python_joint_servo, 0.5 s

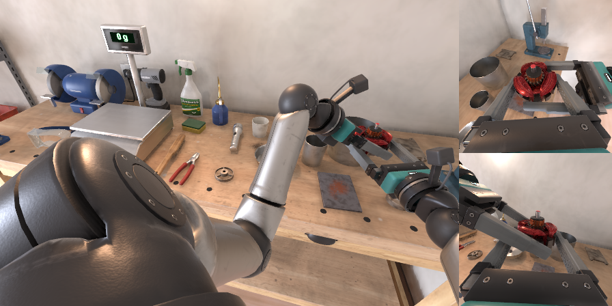R joints 47 -11 -46 56 -78 22 -74, 539 281 262, 42 91 2, 91 -42 0, 78. L joints 29 10 25 108 36 -90 149, 542 274 260, 82 -29 -50, -33 -94 0, 78. Torso joints 367. Camera 55 75 551, 40 69 -61, 86 -51 0
right.servo_j([0.821, -0.187, -0.806, 0.974, -1.361, 0.380, -1.300])
right.gripper.move(0.078)
left.servo_j([0.507, 0.170, 0.432, 1.885, 0.625, -1.571, 2.605])
left.gripper.move(0.078)
torso.move(0.367)

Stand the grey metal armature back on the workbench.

right.servo_j([0.822, -0.184, -0.813, 0.982, -1.366, 0.374, -1.288])
right.gripper.move(0.080)
left.servo_j([0.505, 0.170, 0.432, 1.888, 0.625, -1.571, 2.606])
left.gripper.move(0.068)
